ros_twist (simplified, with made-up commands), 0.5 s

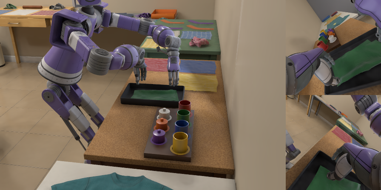R 364 -49 882, 0 0 -100, 2 100 0, 45, tips 15 17 125, 21 76 125, 4 77 125, -13 77 122. L 546 -49 882, 0 0 -100, -17 99 0, 45, tips 15 -17 124, 21 -77 125, 4 -77 125, -12 -77 121. Base. Camera 669 -1558 1541, -17 88 -44, 98 17 -2

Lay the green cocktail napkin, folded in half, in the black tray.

right_twist: {linear: {x: -0.001, y: 0.022, z: 0.082}, angular: {x: 0.00, y: 0.00, z: 0.00}}
right_gripper: {position: 0.045}
right_thumb: {thumb_x: 0.000, thumb_y: 0.000, thumb_z: 0.000}
right_index: {index_x: 0.000, index_y: 0.000, index_z: 0.000}
right_middle: {middle_x: 0.000, middle_y: 0.000, middle_z: 0.000}
right_ring: {ring_x: 0.000, ring_y: 0.000, ring_z: 0.000}
left_twist: {linear: {x: 0.000, y: 0.023, z: 0.082}, angular: {x: 0.00, y: 0.00, z: 0.00}}
left_gripper: {position: 0.045}
left_thumb: {thumb_x: 0.000, thumb_y: 0.000, thumb_z: 0.000}
left_index: {index_x: 0.000, index_y: 0.000, index_z: 0.000}
left_middle: {middle_x: 0.000, middle_y: 0.000, middle_z: 0.000}
left_ring: {ring_x: 0.000, ring_y: 0.000, ring_z: 0.000}
cmd_vel: {linear: {x: 0.000, y: 0.000}, angular: {z: 0.000}}
